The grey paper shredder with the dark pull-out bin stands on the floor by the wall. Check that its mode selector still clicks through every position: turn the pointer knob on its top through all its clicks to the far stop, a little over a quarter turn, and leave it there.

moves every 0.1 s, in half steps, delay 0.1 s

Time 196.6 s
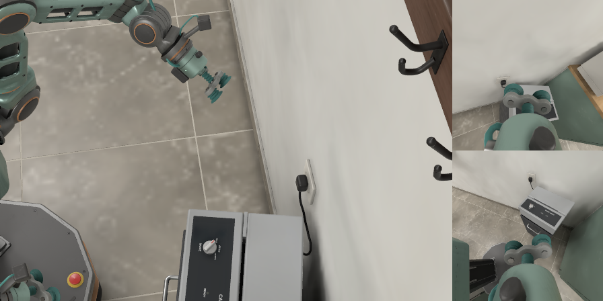C561 R422818362550573547572496430040e328777299 L499813463573554458463479409040e408742459

hold
L498506496502504500500e509504493
L495516489506512501500e522508480
L492530479510520499500e539516468
L489542471515526495500e548520467
L487548467519530492500e541518474
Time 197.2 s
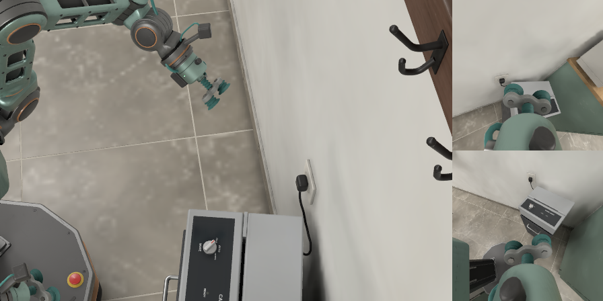C561 R422818362550573547572496430040e328777299 L498818459568556453452486414040e415745453

L485548466523528488500e530514483
L485546466524526484500e524512482
L487546469524524482500
L487546469526524485500
L489546469528524485500
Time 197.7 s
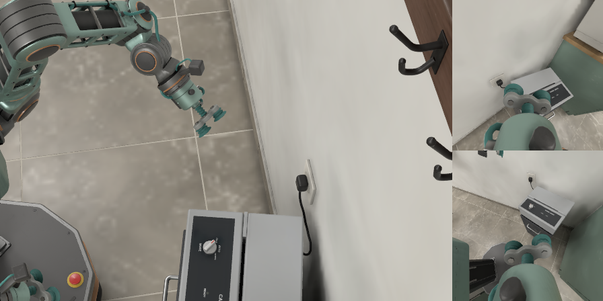C561 R422818362550573547572496430040e328777299 L494831451564559450432512427040e421749448

L489546469528522485500
L489546471527522487500
L489546473529524489500
L491546473529524489500
L491546471529524491500
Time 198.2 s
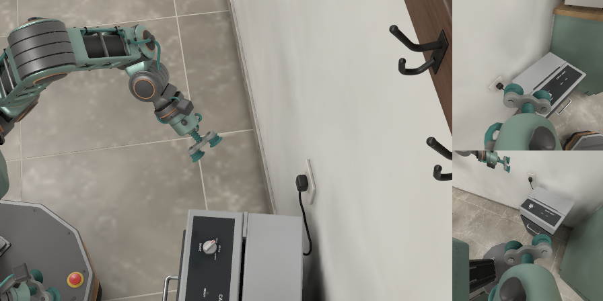C561 R422818362550573547572496430040e328777299 L492843443561564453422537449040e426754438

L491544473529524493500
L491544473531524493500
L492544475531524495500
L494544475528524497500
L494546475528524497500e499516474
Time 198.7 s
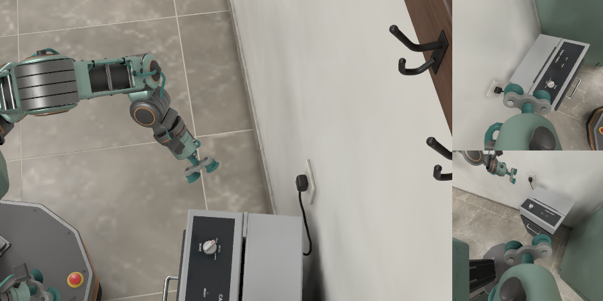C561 R422818362550573547572496430040e328777299 L490855436555573459416551480040e427761426

L494546477528526499500e497504492
L494542477528526499500e498498502
L494542477530526501500e500498504
L496544478530526503500e506500505
L498544480528528503500e512506503
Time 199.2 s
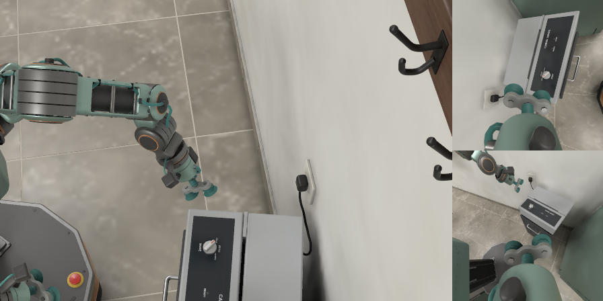C561 R422818362550573547572496430040e328777299 L489867430546583468416552514040e427761426

L500544482526528505500e513516487
L500544484526528505500e514520483
L502544484526528505500e517520488
L502544484525528507500e518524484
L503546486525528509500e520530480
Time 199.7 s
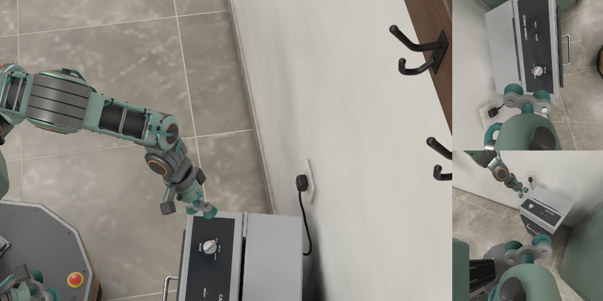C561 R422818362550573547572496430040e328777299 L489879425535591478421541546040e432767423

L505542488523526508500e523524490
L505536492518524506500e522520496
L504526496514518505500e517518494
L504520498510514505500e511518491
L502510498506508503500e505512492
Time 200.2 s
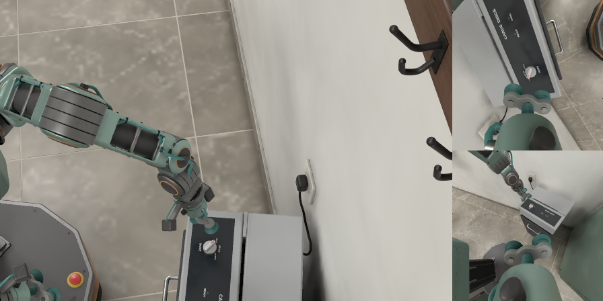C561 R422818362550573547572496430040e328777299 L491887423525596487430528566040e437772420

L500506500
hold
L500500500
hold
L505512492503500508500
L510534483510500519500
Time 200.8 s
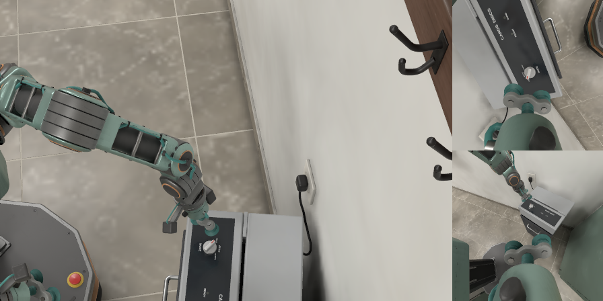C561 R422818362550573547572496430040e328777299 L491888423524596488431526567040e438774420

L514554477513502527500
L512562479515502528500
L507554487512502523500
L503542494508500517500
L500532498505500509500
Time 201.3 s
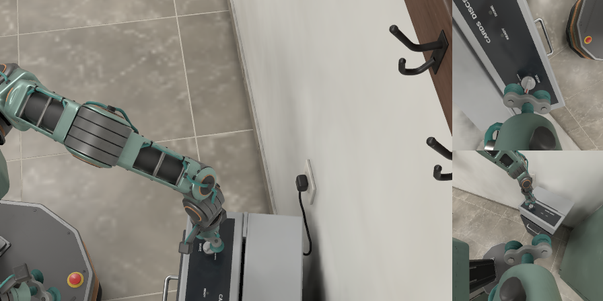C561 R422818362550573547572496430040e328777299 L494902418503600499428503570040e448787418

L500524500
L500524500500508500500
L498530500498518500500
L500526500498536500500
L500514500500554500500
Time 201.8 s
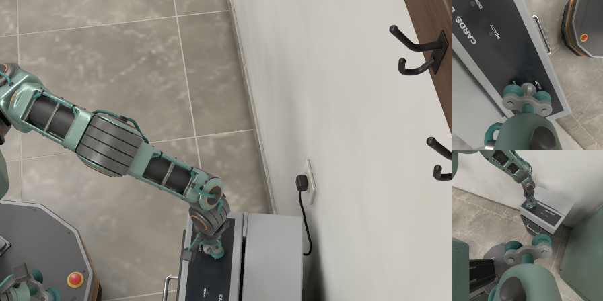C561 R422818362550573547572496430040e328777299 L494909418500600500435500576040e450793417

L500506500500572500500e488520475
L500506502500586500500
L500508502500592500500
L500506502500594500500
L500506500500594500500
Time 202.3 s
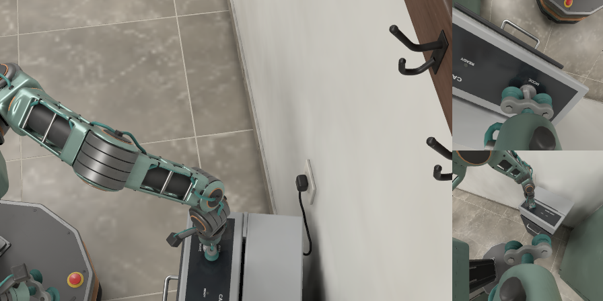C561 R422818362550573547572496430040e328777299 L494909418500600500500500600040e447797411

L498506500500594500500
L498506500500596500500e495512489
L498506500500594500500
L500504500500592500500e500502500
L500504500500590500500
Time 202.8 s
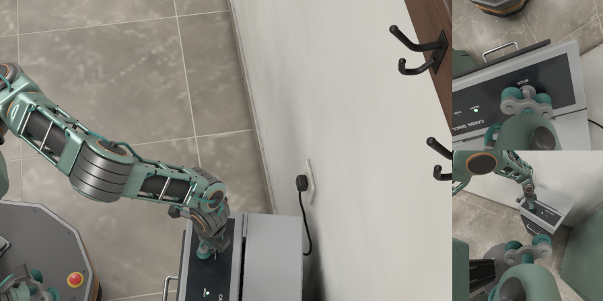C561 R422818362550573547572496430040e328777299 L494910418500600500574500567040e446799408

L500504500498580500500e505496507
L500506500500566500500
L500504500500550500500
L498504502500534500500
L498506502500520500500
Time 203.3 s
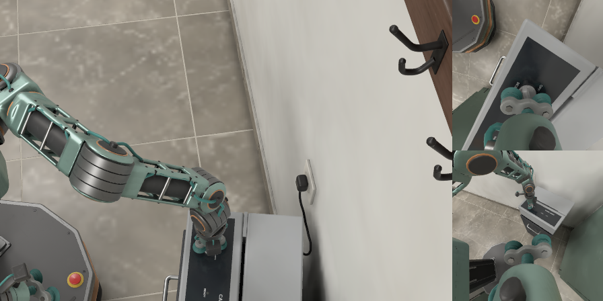C561 R422818362550573547572496430040e328777299 L494909418500600500599500514040e446799408

hold
hold
hold
L498504500
L498496500498496500500
L498482500498488498500
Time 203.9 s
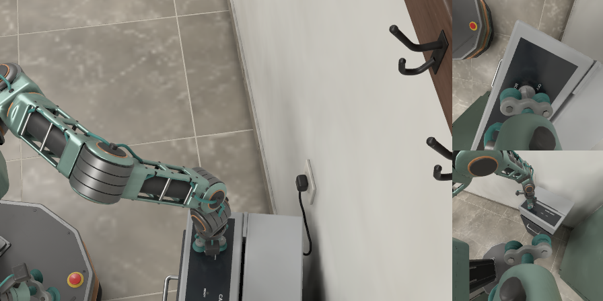C561 R422818362550573547572496430040e328777299 L494909418500600501599500511040e446799408

L498464500497490494500e490454515
L500448500495496489500e486438523
L500446500490500481500e478432522
L498452500485502470500e474434523
L498456500483502466500e477434532
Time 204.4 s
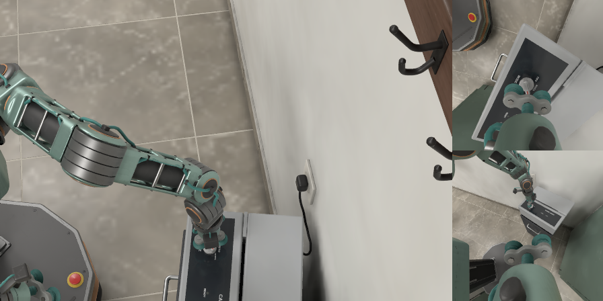C561 R422818362550573547572496430040e328777299 L494899418510599495598491517040e441784413

L500458500483500466500e482438536
L500458500484500464500e479452524
L498458500484500464500
L496458502482500464500e475470510
L496458502481500466500e487468527
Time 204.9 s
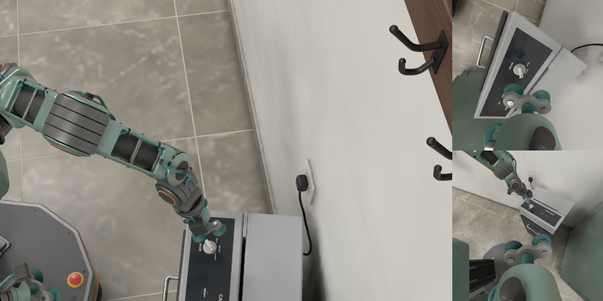C561 R422818362550573547572496430040e328777299 L493888418541589480591463520040e435772419

L496458502483500466500e491472525
L498458502483500466500
L496458504482500464500
L494462501483500466500
L496468502487500473500
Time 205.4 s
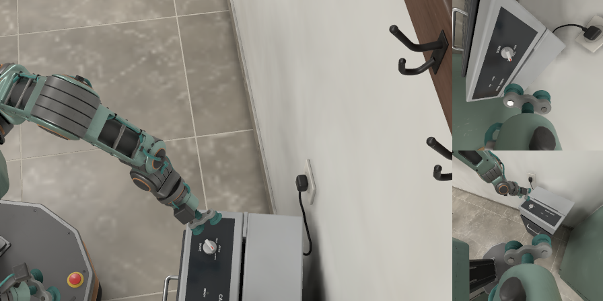C561 R422818362550573547572496430040e328777299 L492877419566568467575440528040e433767423

L496476502490500479500
L498488502493500489500
hold
hold
L500500500
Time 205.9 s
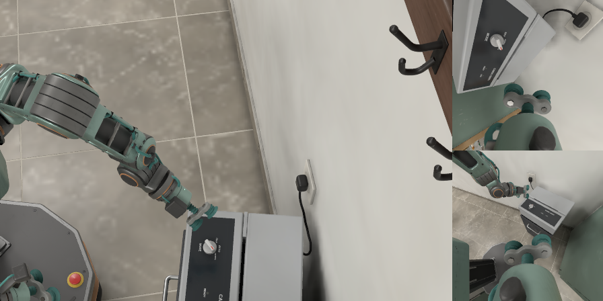C561 R422818362550573547572496430040e328777299 L491873419574557463567433532040e434767423

hold
hold
hold
hold
hold
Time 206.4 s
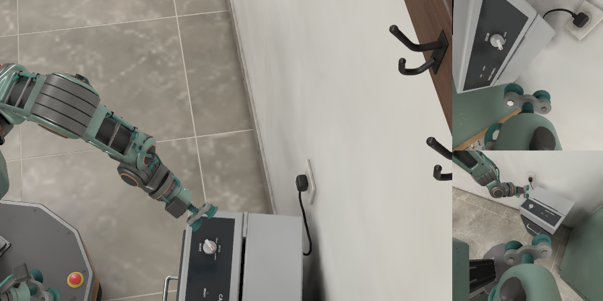C561 R422818362550573547572496430040e328777299 L491873419574557463567433532040e433767423

hold
hold
hold
hold
hold
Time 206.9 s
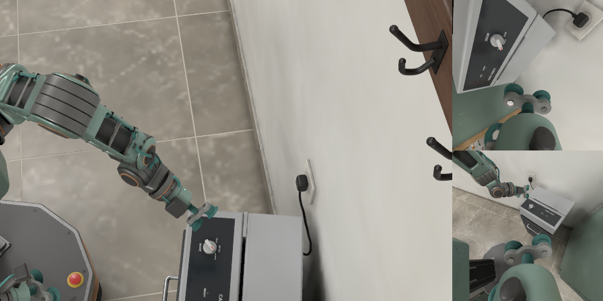C561 R422818362550573547572496430040e328777299 L491873419574557463567433532040e433767423

done
